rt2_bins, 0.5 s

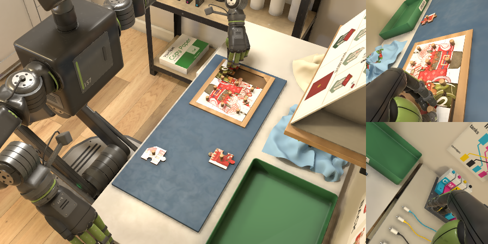R 441 -448 227, 0 0 -100, 100 0 0, 96, tips 15 -12 123, 21 106 124, 4 106 125, -13 107 122, -28 104 102. L 405 381 51, -2 -8 -100, -62 78 -5, 6, tips 15 -36 124, 24 -56 126, 6 -57 125, -10 -41 63, -21 -40 57. Base. Camera 792 -642 1010, -32 55 -77, 86 50 0

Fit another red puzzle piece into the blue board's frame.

0 128 128 128 128 128 128 0 128 128 128 128 128 128 128 128 128 128 128 128 128 128 128 129 127 128 128 128 128 249 128 128 128 128 128 128 128 128 128 128 128 128 128 128 128 128 128 128
